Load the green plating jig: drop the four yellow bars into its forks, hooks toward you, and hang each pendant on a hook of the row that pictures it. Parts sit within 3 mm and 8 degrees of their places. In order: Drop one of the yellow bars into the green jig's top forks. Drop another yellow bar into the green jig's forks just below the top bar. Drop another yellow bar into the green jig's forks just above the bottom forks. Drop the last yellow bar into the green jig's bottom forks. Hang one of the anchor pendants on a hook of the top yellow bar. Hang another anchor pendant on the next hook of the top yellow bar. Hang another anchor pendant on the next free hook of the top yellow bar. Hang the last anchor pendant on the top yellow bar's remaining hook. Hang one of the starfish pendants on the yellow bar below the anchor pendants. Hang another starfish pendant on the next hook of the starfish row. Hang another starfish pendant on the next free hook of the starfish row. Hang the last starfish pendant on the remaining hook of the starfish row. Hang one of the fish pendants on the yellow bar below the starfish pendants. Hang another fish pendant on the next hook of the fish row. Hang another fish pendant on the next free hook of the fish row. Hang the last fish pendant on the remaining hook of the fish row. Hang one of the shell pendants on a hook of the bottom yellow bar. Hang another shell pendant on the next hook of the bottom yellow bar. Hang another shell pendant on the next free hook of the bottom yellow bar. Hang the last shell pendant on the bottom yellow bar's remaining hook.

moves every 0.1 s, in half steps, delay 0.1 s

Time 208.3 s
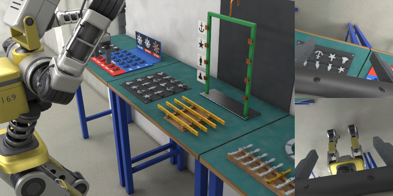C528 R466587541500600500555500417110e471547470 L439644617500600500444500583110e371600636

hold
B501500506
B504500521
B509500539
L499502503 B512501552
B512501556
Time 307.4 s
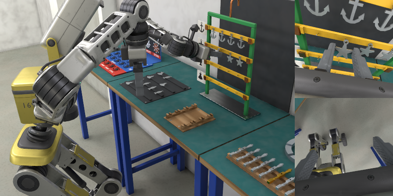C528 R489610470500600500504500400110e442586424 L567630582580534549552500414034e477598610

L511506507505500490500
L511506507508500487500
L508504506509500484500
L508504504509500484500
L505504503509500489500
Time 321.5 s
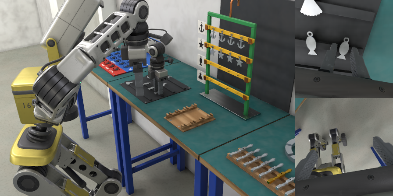C528 R488610470500600500504500400110e442587424 L503689614500600500547500412027e445621656

hold
hold
hold
L500490500
L502468499
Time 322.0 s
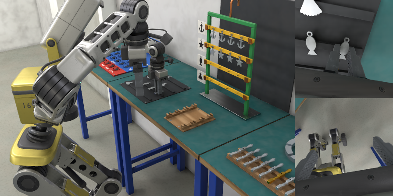C528 R488610470500600500504500400110e442587424 L503689614500600500547500412016e445621656

L517448488504500494500
L538440470509500484500
L558446453513498477500
L570458445516498471500
L575468441517498469500e557466451
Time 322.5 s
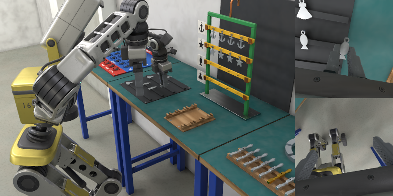C528 R488610470500600500504500400110e442587424 L512676607512599508548501412016e450616652

L576470438518500466500e557466445
L576468438518500466500e557470438
L574470439516498467500e555476433
L574468439516498467500
L574468439519500468500
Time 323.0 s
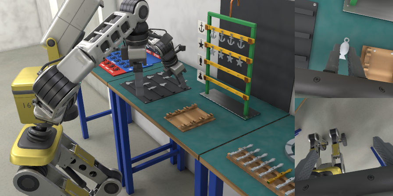C528 R489610470500600500504500400110e442586424 L532668591540588524549501413017e466608637

L574468439519500468500
L572468440518498466500
L572466440518498466500
L572464440519500468500
L572466440517500469500e527500406
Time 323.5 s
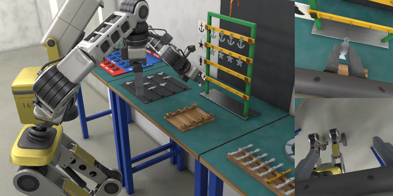C528 R488610470500600500504500400110e442586424 L552659574563567538551501414017e478605615

L572466438516498467500
L571466440516498467500
L570470445518500471500
L562478460515500476500
L550490479511500483500
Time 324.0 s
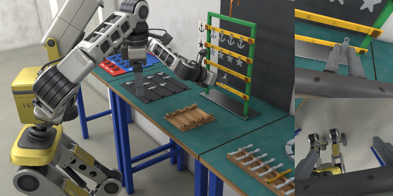C528 R489610470500600500504500400110e442586424 L571650558578541547552500414017e484609589

L534498495506500492500
hold
hold
hold
hold
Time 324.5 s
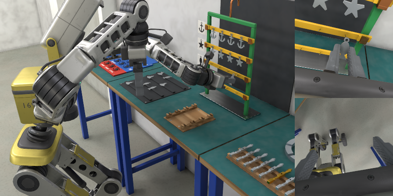C528 R488610470500600500504500400110e442586424 L577649557580535549552500415016e485614581

hold
L501502502
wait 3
L508504506499500498500
L517508511497500497500
L519510513
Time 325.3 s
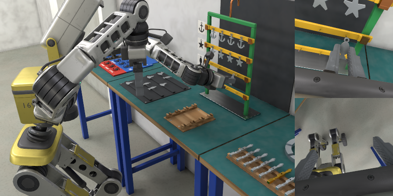C528 R488610470500600500504500400110e442586424 L578650558580534549552500415016e485614581

L516506509499500498500
L513506506503500495500
L513506506507500489500
L513506506510500486500
L510504505509500484500
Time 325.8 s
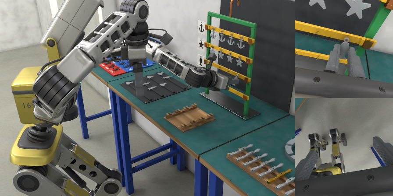C528 R488610470500600500504500400110e442586424 L582652560582530549552499415016e485618581

L508504504508502485500
L505504503506502487500e504520501
L503502503
hold
L500498500500500500500
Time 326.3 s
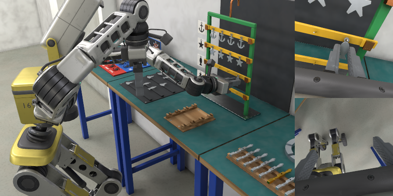C528 R489610470500600500504500400110e442587424 L584653561585517550551498414016e486622580

hold
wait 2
L500500500500500500510
L500500500500500500508
hold
hold
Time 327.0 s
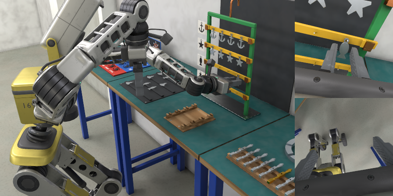C528 R488610470500600500504500400110e442587424 L584653561585517550551498414025e486622580

L492500494
L474496486
L452496489497498505500
L433504508492498513500
L423514535486498522500
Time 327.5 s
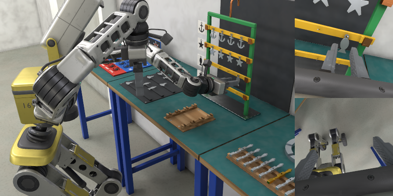C528 R489610470500600500504500400110e442587424 L578652559584519550552498414025e486619582

L424522555482498527500
L426528567479498532500e482464601
L424530570477498533500
L424530570477496533500
L424530570480496534500
